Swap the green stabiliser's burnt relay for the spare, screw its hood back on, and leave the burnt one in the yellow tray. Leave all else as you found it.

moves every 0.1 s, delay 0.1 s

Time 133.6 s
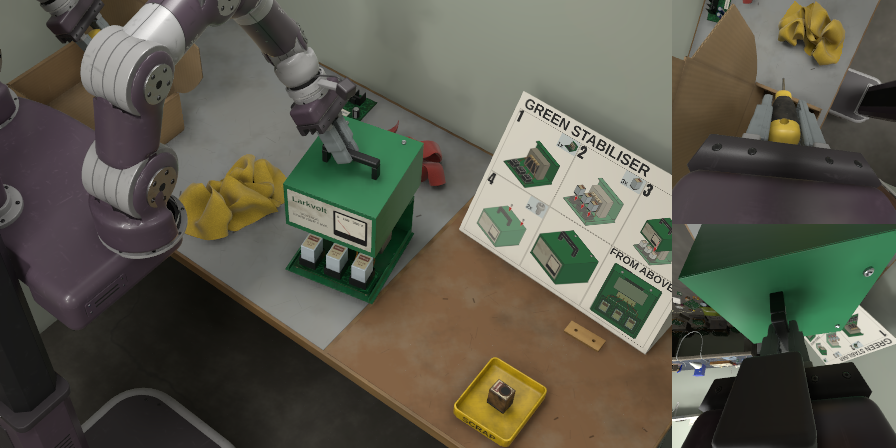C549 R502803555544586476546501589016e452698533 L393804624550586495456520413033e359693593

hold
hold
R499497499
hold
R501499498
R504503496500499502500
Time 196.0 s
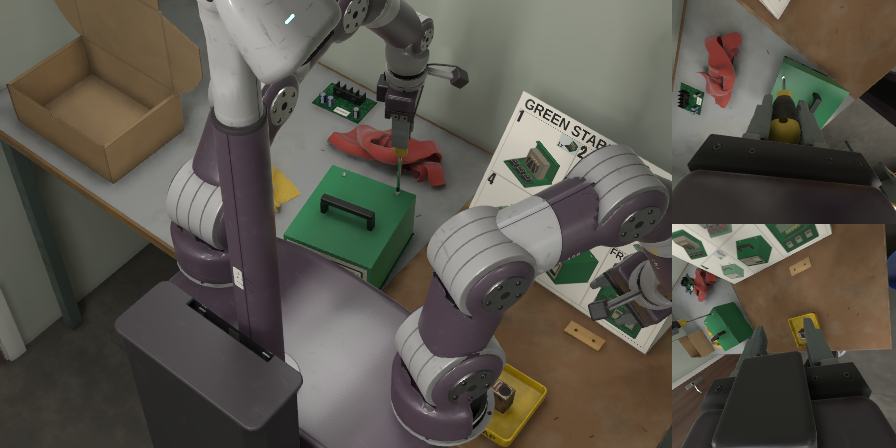C549 R599804480485587547555547431054e570697436 L526805568500600500473500404033e494701528

L498505500500503500500
L499504499500524500500
L499502498500547500500
L499501497501557500500
L499501497500558500500
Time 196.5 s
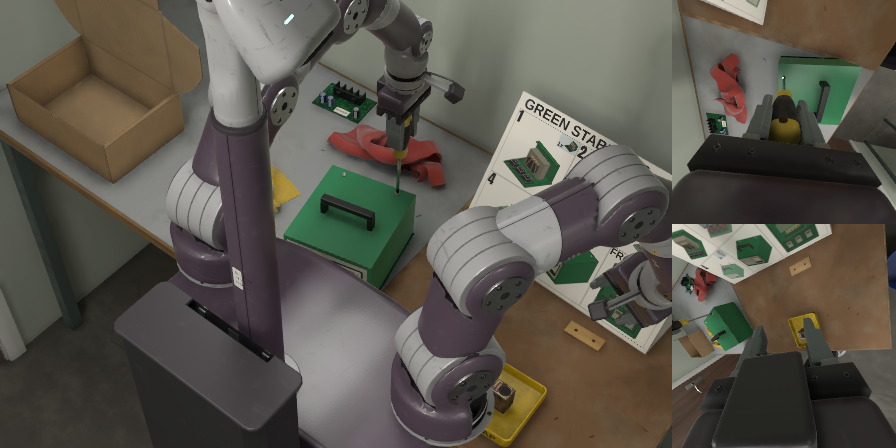C549 R599804479485587547555547431054e570697436 L525807568500600500432500427033e494702528

L498501498500558501500
L498501498500559501500
L498502498500559500500
L497502499500559500500
L497502499500559501500
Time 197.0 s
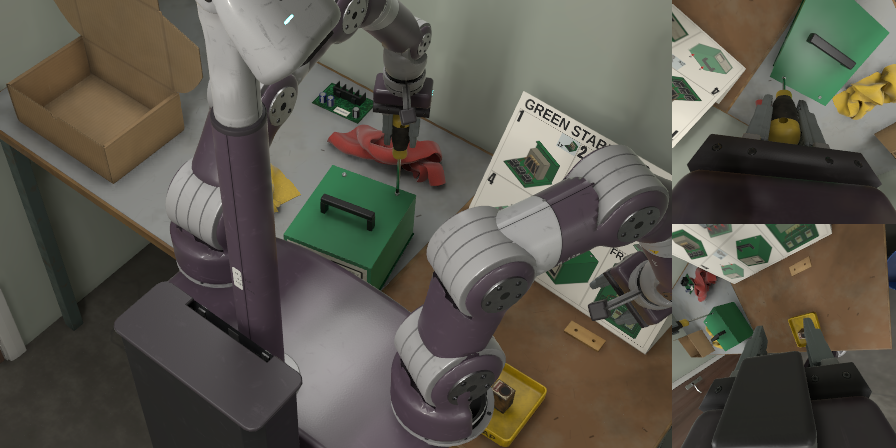C549 R599804480485587547555547431054e570697436 L525807568500600501404500529033e494701528

L498502499500558501500
L498502500500558501500
L498502500500558501500
L498502500500559501500
L498502500500559501500
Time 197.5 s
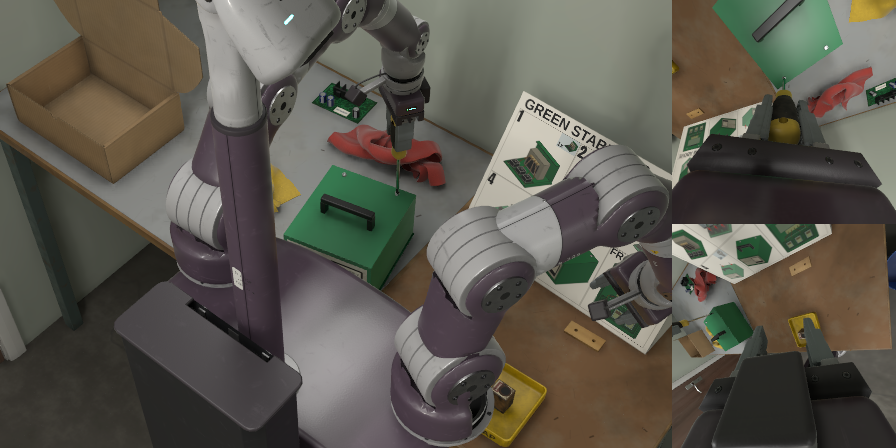C549 R599804480485587547555547431054e570697436 L524807568500600500484500599033e493701528

L498502500500558500500
L499502500500558501500
L499502500500559501500
L499502500500559501500
L500502500500559501500
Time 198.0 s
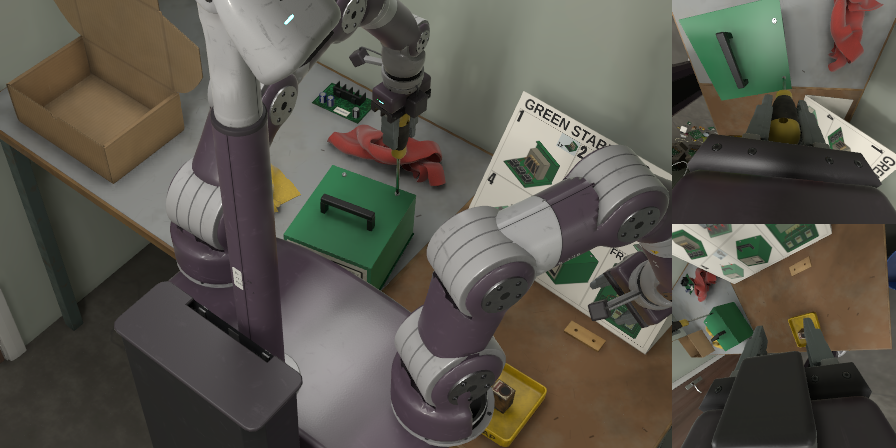C549 R599804480485587547555547431054e570697436 L524807569500600500582500558033e493702528

L500502500500559501500
L500502500500559500500
L500501499500554500500
L500498499500532500500
L499495499500505500500
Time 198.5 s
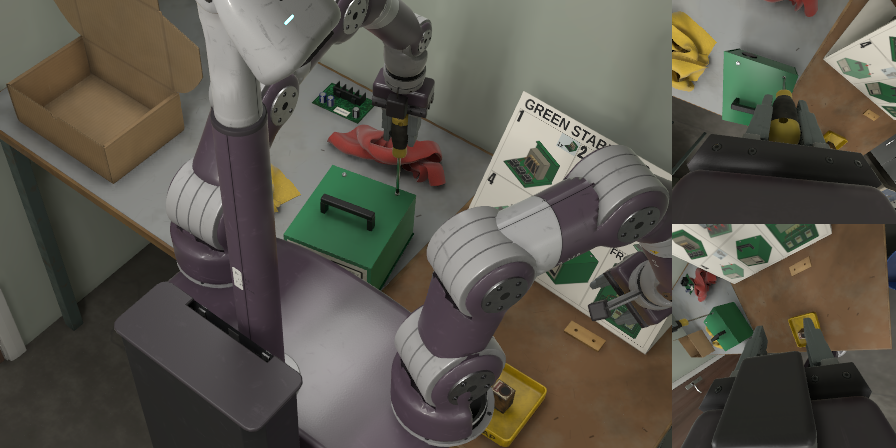C549 R599804479485587547555547431054e570697436 L525807569500600500593500464033e494702529

L498495499500476499500
L497497499500453499500
L497499499499443500500
L497499499499442500500
L498499498500443500500
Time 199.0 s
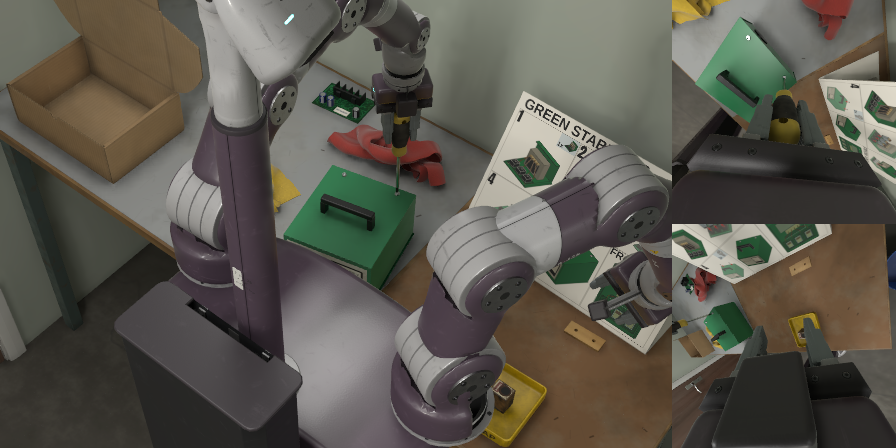C549 R599804479485587547555547431054e570697436 L524806569500600500599500515033e493701528

L498499498500442500500
L498499498500443499500
L498499497500442499500
L499498497499442499500
L500498498499442499500
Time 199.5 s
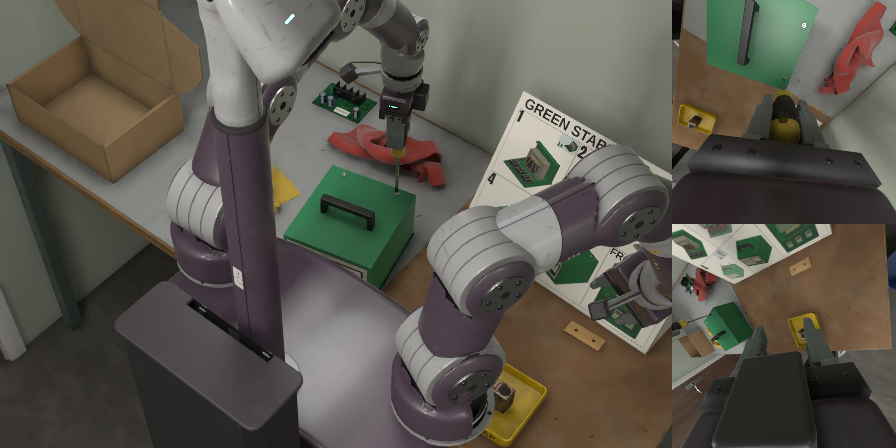C549 R599804480485587547555547431054e570697436 L524806568500600500520500598033e493701528

L500499498499443500500
L500499498499443500500
L501499499500442499500
L501499499500442499500
L500499499500443499500
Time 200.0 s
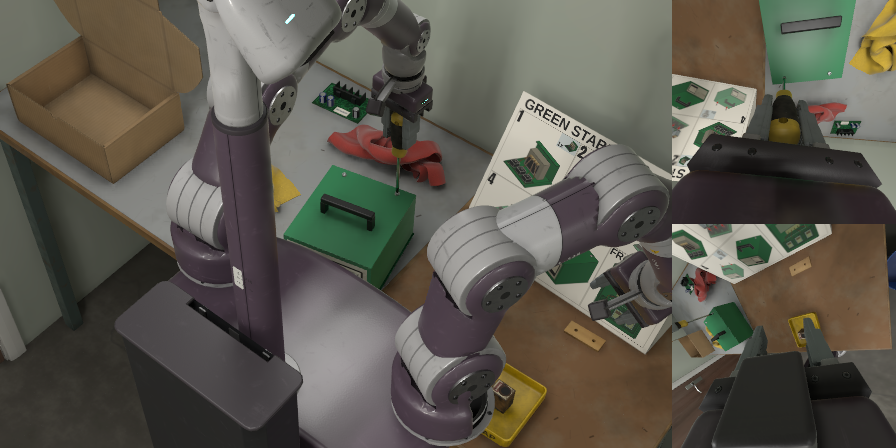C549 R599804480485587547555547431054e570697436 L524806568500600500421500561033e493700528

L501499499500443499500
L501499499499442499500
L500499500499442499500
L500499501500442499500
L500499501500442500500
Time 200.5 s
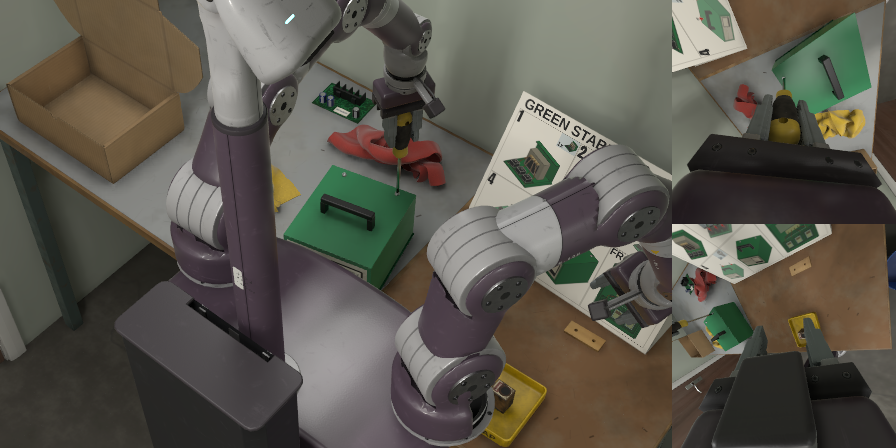C549 R599804480485587547555547431054e570697436 L525806568500600500410500457033e493701528

L500499501500442499500
L499499501500446499500
L499499500500467500500
L499499499500489500500
L499499499
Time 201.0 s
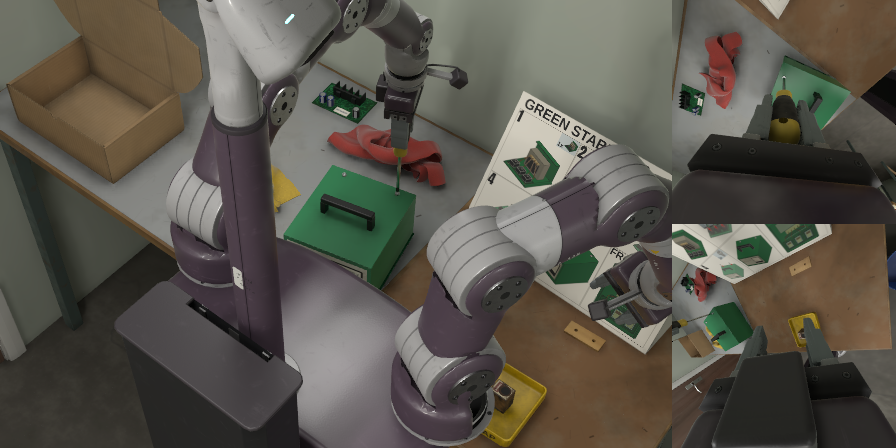C549 R599804480485587547555547431054e570697436 L526806569500600500473500404033e494701528

L499499499500500500500
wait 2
L499502500
L499505500500504500500
L499504499500524500500
L499502498500546500500
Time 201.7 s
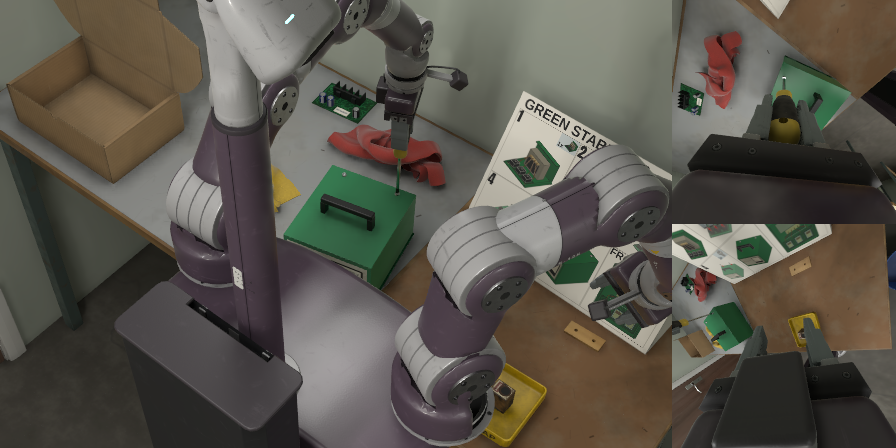C549 R599804480485587547555547431054e570697436 L526807569500600500471500404033e494702528

L499502497500557500500
L499502498500559500500
L498502498500558500500
L498502498500559500500
L498502498500559500500
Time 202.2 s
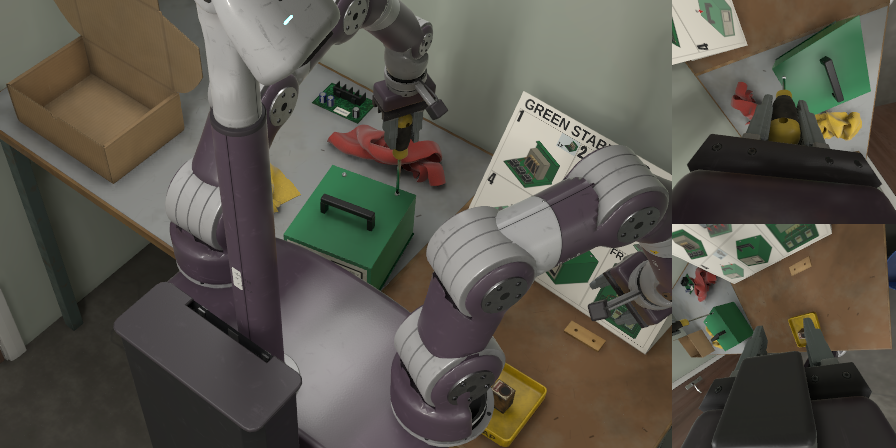C549 R599804479485587547555547431054e570697436 L525807568500600500407500463033e494702528

L498502498500559500500
L498502499500559500500
L498502499500559501500
L498502499500559501500
L498502500500559501500
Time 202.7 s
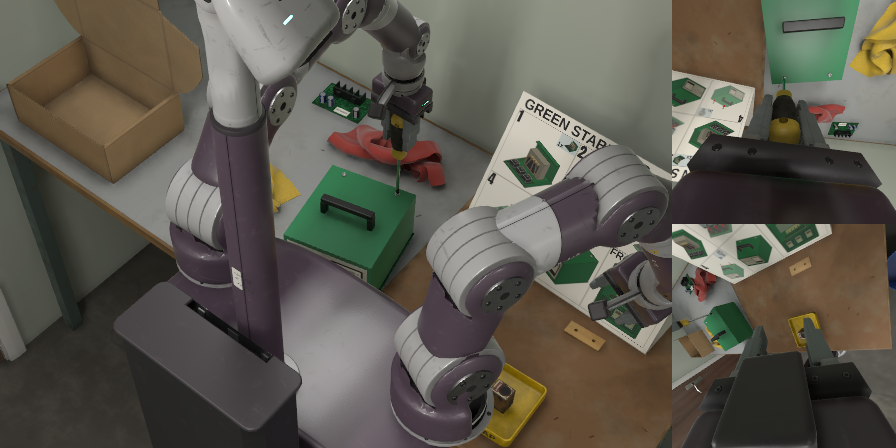C549 R599804480485587547555547431054e570697436 L524807568500600501434500575033e493701528

L498502500500559500500
L498502500500559500500
L499502500500559501500
L499502500500558501500
L499502500500559501500
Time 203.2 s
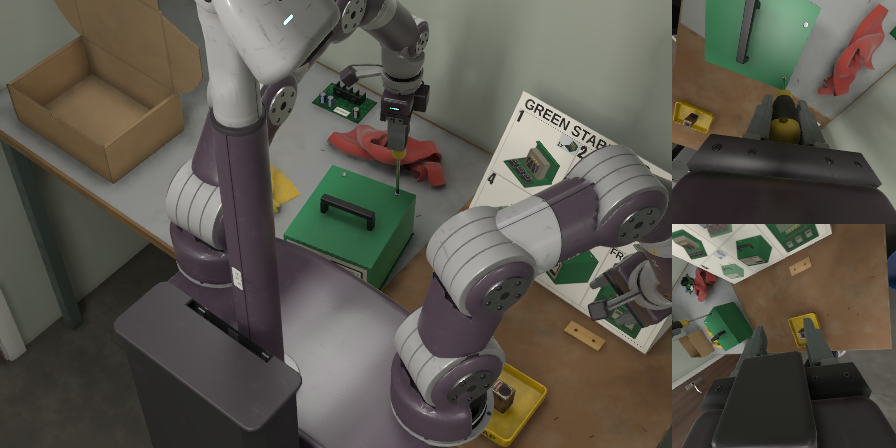C549 R599804479485587547555547431054e570697436 L524807569500600500538500592033e493702528

L499502500500560500500
L499502500500559500500
L500502500500558500500
L500502499501559501500
L500502499501555500500
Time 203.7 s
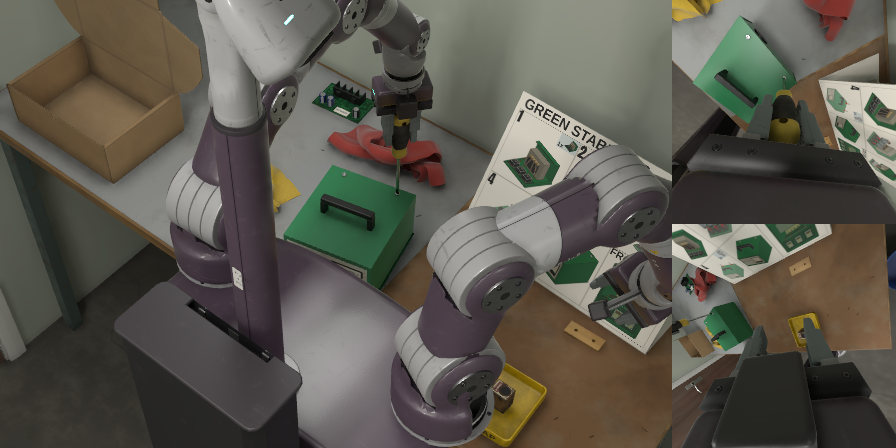C549 R599804479485587547555547431054e570697436 L525807569500600500599500517033e493702529

L500499499500532500500
L499496500500505500500
L498495500500476499500
L497496499499453499500
L497498498499444500500
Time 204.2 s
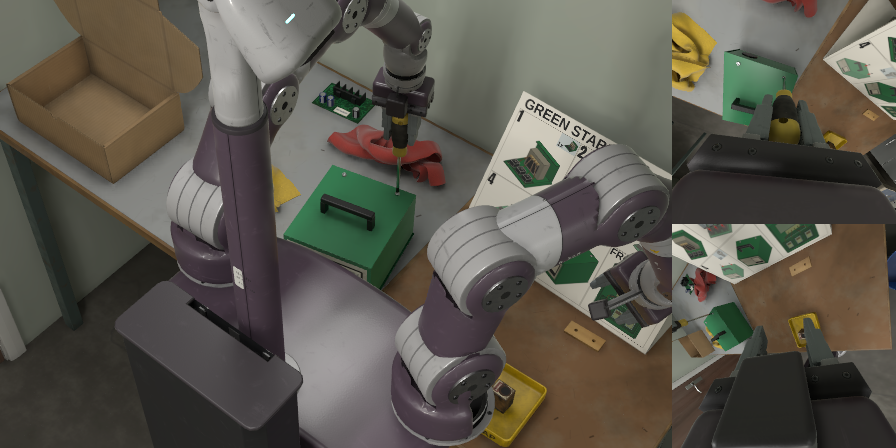C549 R599804480485587547555547431054e570697436 L525806570500600500596500472033e493701528

L498499498500442500500
L498500498500442500500
L498499498499443499500
L498499498499443499500
L499499498500442500500
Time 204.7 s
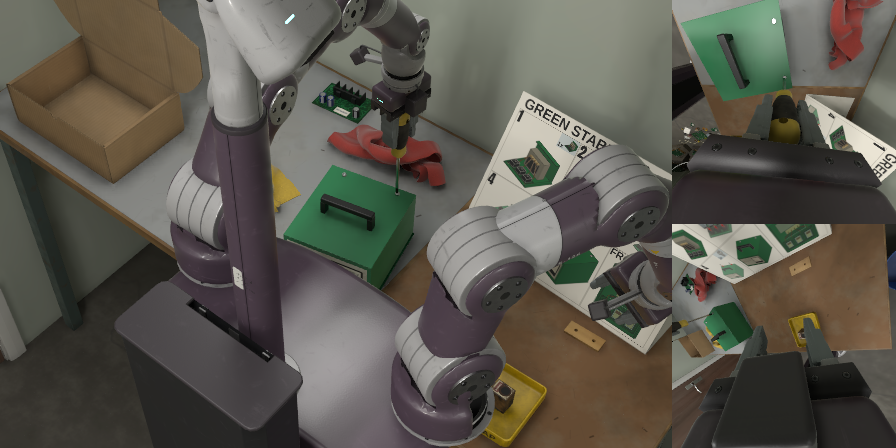C549 R599804480485587547555547431054e570697436 L524806569500600500569500573033e493701528

L499499498500442500500
L500499498499443499500
L500499498499443499500
L500499498500442499500
L500499498500442499500
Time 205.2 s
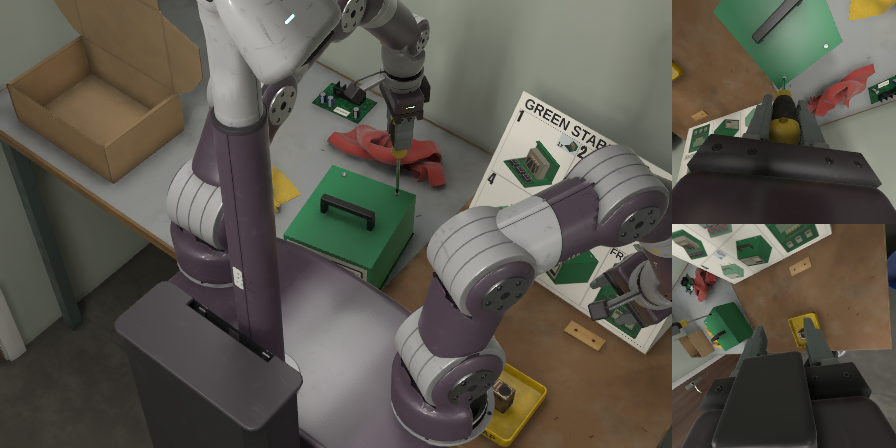C549 R599804480485587547555547431054e570697436 L524806568500600500466500594033e493701528

L500499499499442499500
L501499499499443499500
L501499500499442500500
L501498500500442500500
L500499500500442499500
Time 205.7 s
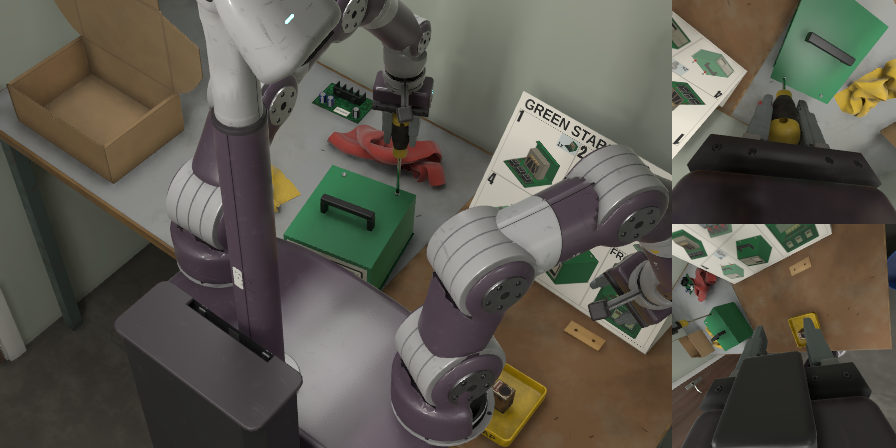C549 R599804480485587547555547431054e570697436 L525806568500600499401500512033e493701528

L500499500500442499500
L500499501500442499500
L500499501500442499500
L499499501500447499500
L499499500500467500500
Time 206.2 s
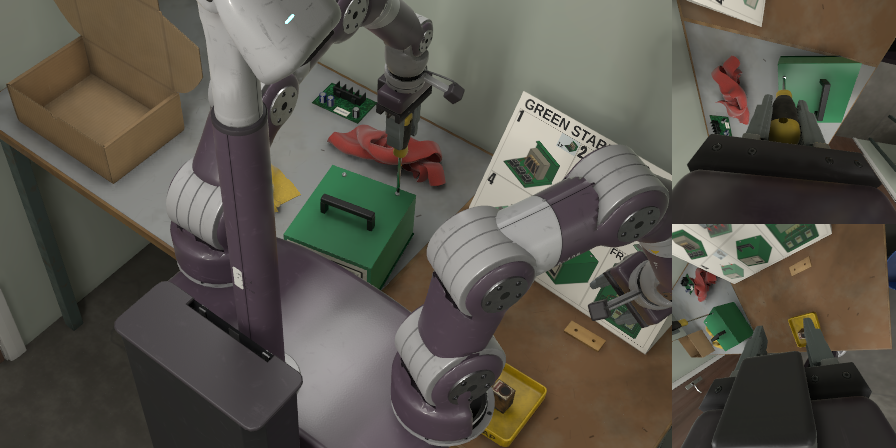C549 R599804480485587547555547431054e570697436 L526806568500600500446500416033e494701528

L499499499500489500500
L499499499500498500500
hold
hold
L498502500
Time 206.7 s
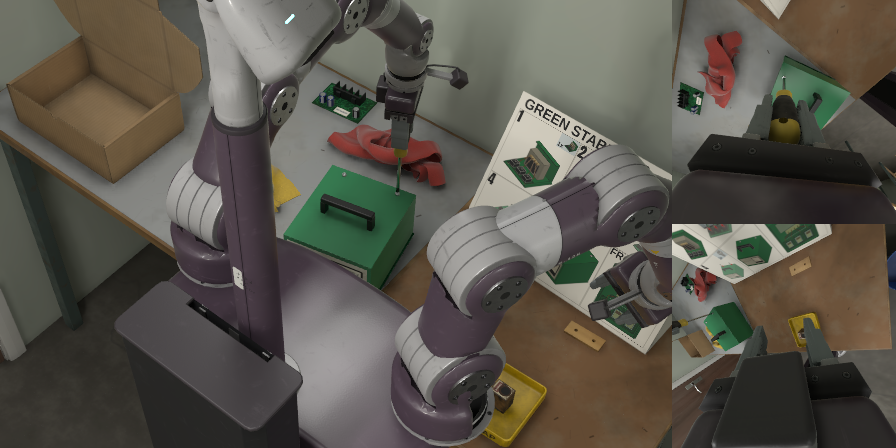C549 R599804480485587547555547431054e570697436 L526806569500600500473500404033e494701528

L498505499500504500500
L499504499500524500500
L499502498500547500500
L499502498500557500500
L499502498500559500500
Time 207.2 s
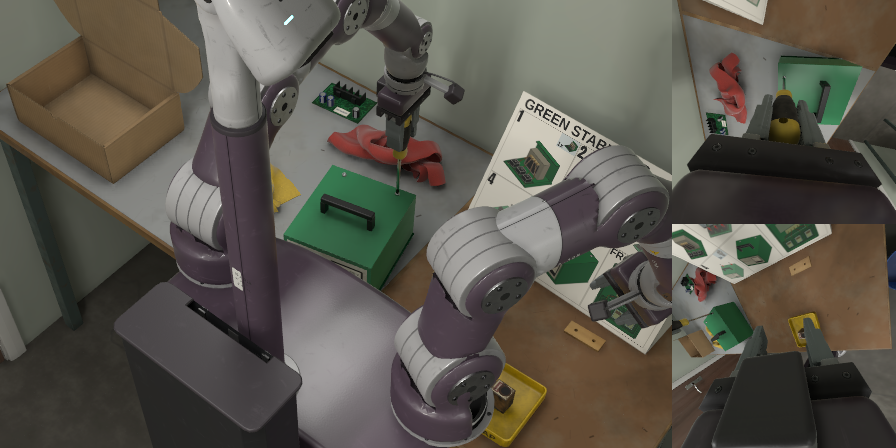C549 R599804479485587547555547431054e570697436 L525807568500600500432500427033e494702528

L499502498500558500500
L498502498500559500500
L498502498500559500500
L498503498500558500500
L498503498500558501500
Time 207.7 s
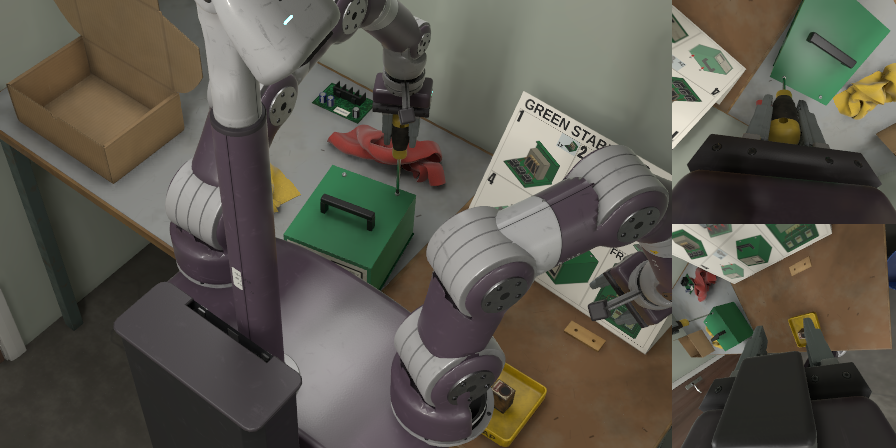C549 R599804480485587547555547431054e570697436 L525807568500600500404500529033e494702528

L498503499500559501500
L498503499500560501500
L497503500500559500500
L498503500500559500500
L498503500500559501500
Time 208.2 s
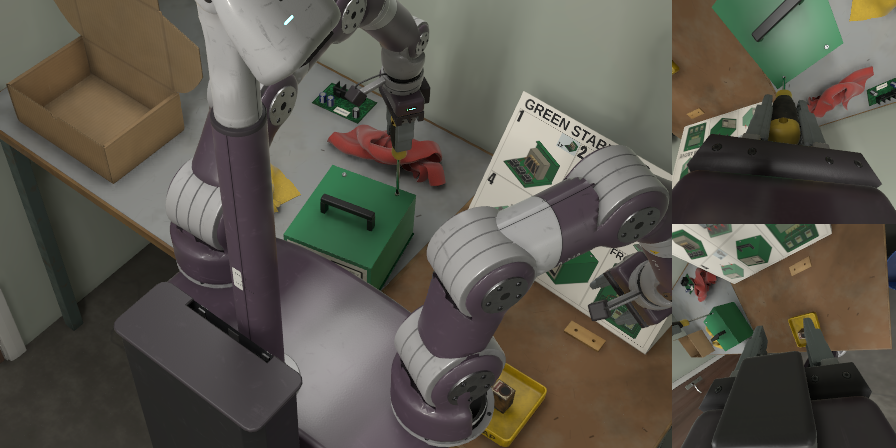C549 R599804479485587547555547431054e570697436 L524807568500600500473500596033e493702528

L499503500500559501500
L499503500501559501500
L499503500501559500500
L499503500500559500500
L499503501500558501500
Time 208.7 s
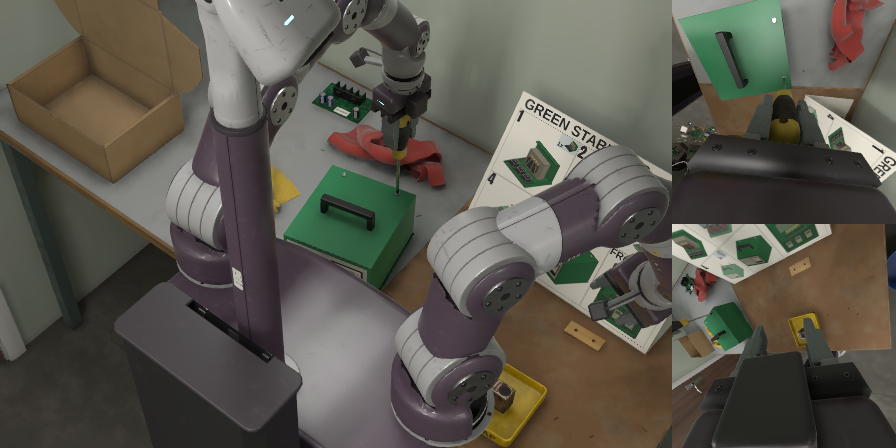C549 R599804479485587547555547431054e570697436 L524807569500600500582500557033e493702529

L500503500501558501500
L500503500501559500500
L500503500501555500500
L499503500500534500500
L499503500500512500500
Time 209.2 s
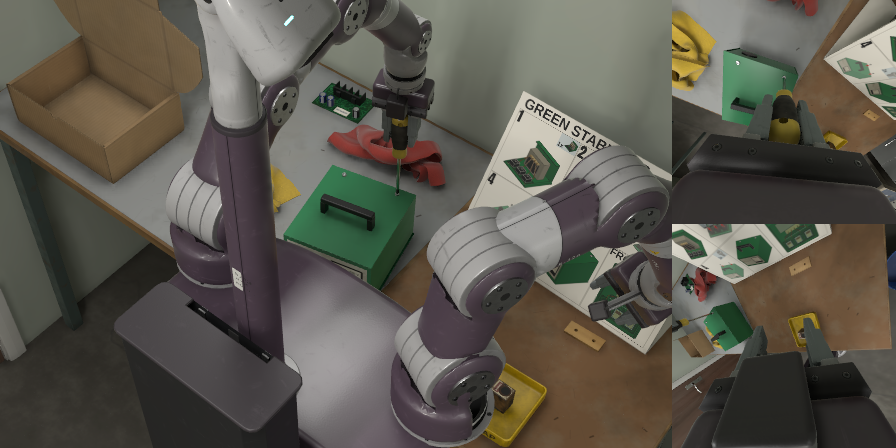C549 R599804479485587547555547431054e570697436 L525807569499600500591501459033e494702529

hold
hold
L499499499501499499500
L498496499500493499500
L498496500500473499500
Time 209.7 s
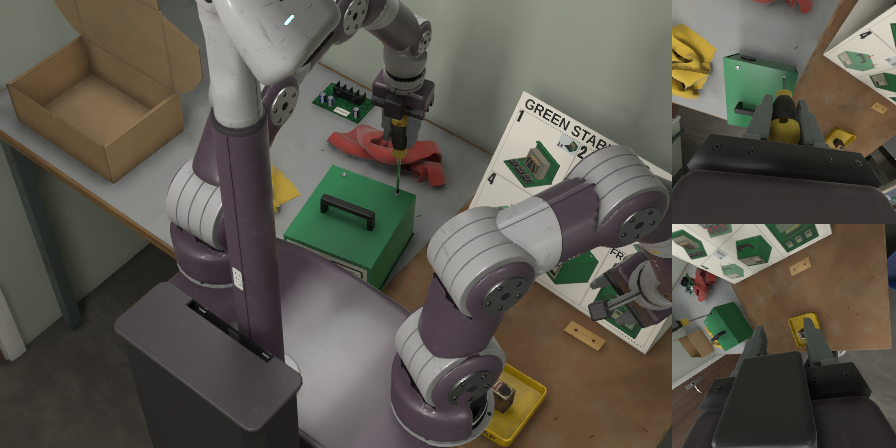C549 R599804480485587547555547431054e570697436 L525807569500600500590500457033e494702529

L498497500500453499500
L498498498500444500500
L497499498499443500500
L498499498499443500500
L498499498499443500500
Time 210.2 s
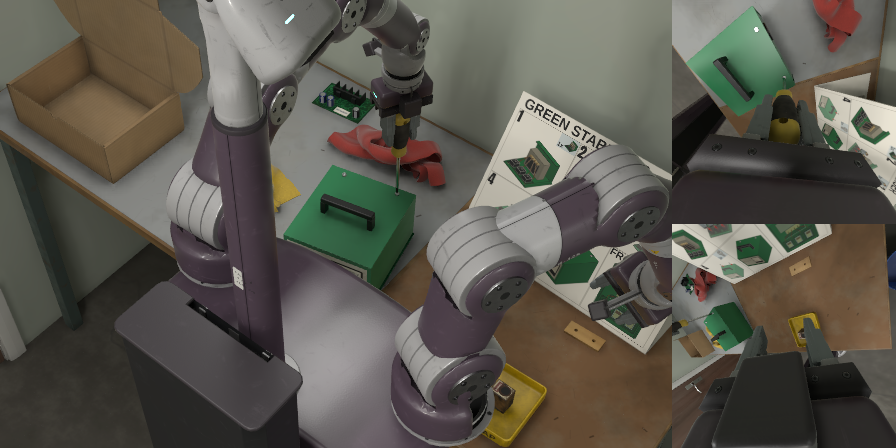C549 R599804479485587547555547431054e570697436 L524806569500600500589500546033e493701528

L498499498500442499500
L499499498500442499500
L499499498499443500500
L499499498499443500500
L500499498500442499500
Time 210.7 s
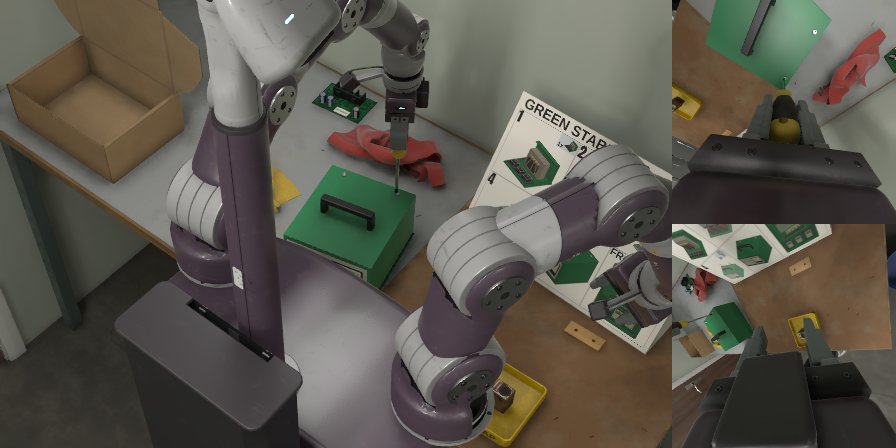C549 R599804480485587547555547431054e570697436 L524806568500600500498500600033e493701528

L500499498500442499500
L500499499499442499500
L501499499499443499500
L501499499500442499500
L500499499500442500500
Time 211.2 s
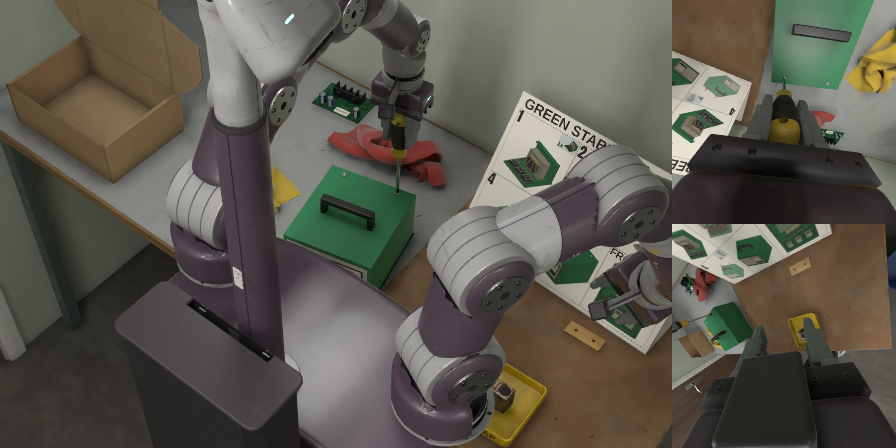C549 R599804480485587547555547431054e570697436 L525806568500600500410500543033e493701528

L500499500499442499500
L501499500500443499500
L500499500500442499500
L500499501500442499500
L499499501500442499500
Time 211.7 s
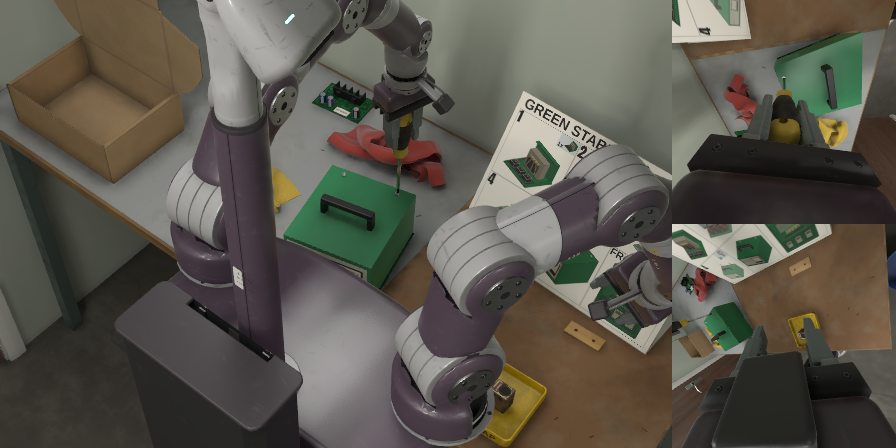C549 R599804480485587547555547431054e570697436 L525806568500600500421500438033e494701528

L499499501500446499500
L499499500500467500500
L499499499500489500500
hold
hold
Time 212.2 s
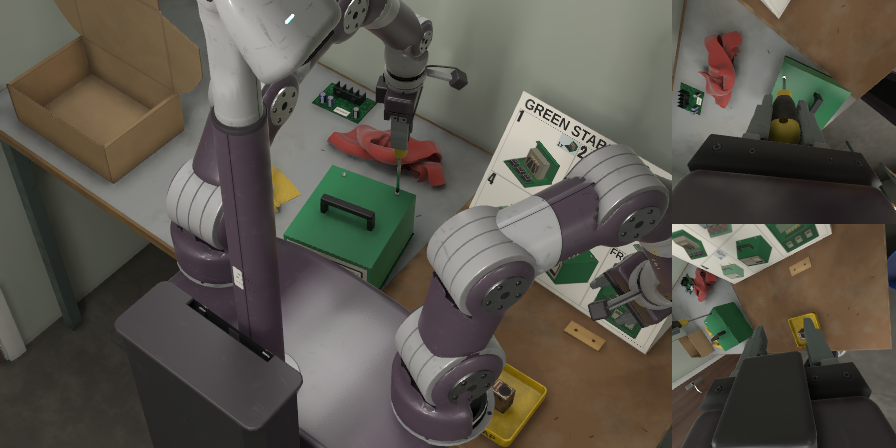C549 R599804480485587547555547431054e570697436 L525806569500600500473500404033e494701528

L499502499
L499505499500503500500
L499504499500522500500
L499504498500542500500
L499503498500551500500
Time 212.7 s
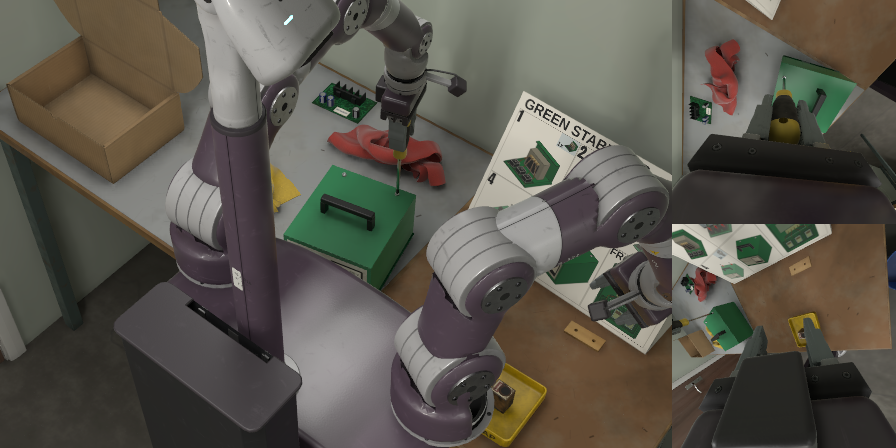C549 R599804479485587548555547431054e570697436 L525807568500600501451500413033e494702528

L499503498500553500500
L499503499500553500500
L499503498500552500500
L499503498500553500500
L498503499500554500500
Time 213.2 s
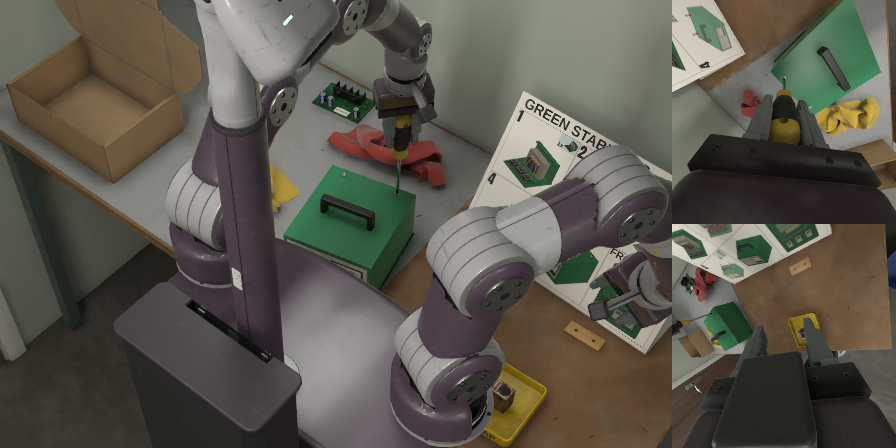C549 R599804479485587547555547431054e570697436 L525807568500600501401500483033e494702528

L498503499500554500500
L498503499500554500500
L498503499500554500500
L498503499500551500500
L499503498500533500500
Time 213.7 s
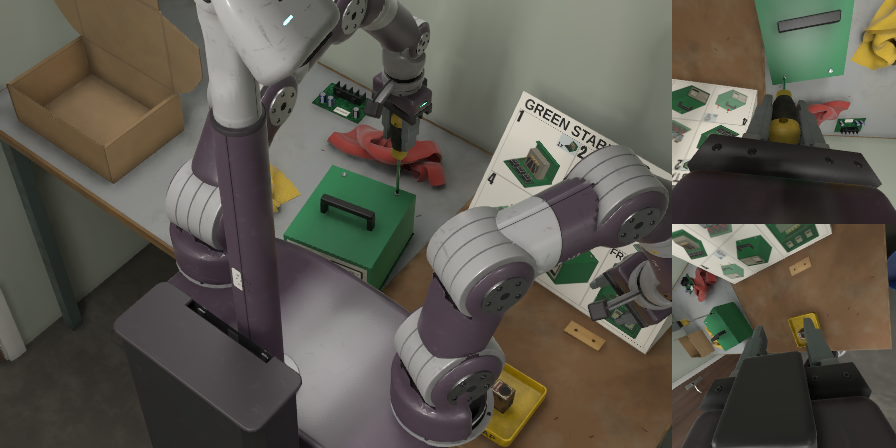C549 R599804480485587547555547431054e570697436 L524807568500600500439500579033e493702528

L499503498500513500500
hold
hold
hold
L499503499499521500500
L498503499500539500500
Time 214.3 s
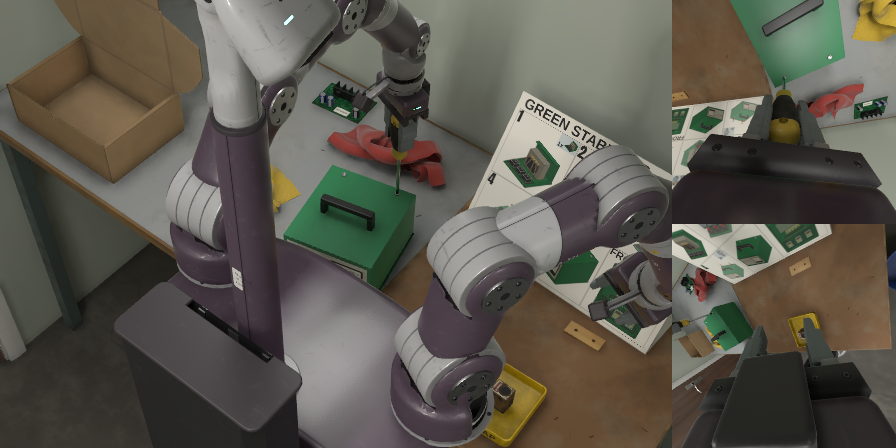C549 R599804479485587547555547431054e570697436 L524807568500600501454500589033e493702528

L498503499500545500500
L499503499500543501500
L499503499500528501500
hold
hold
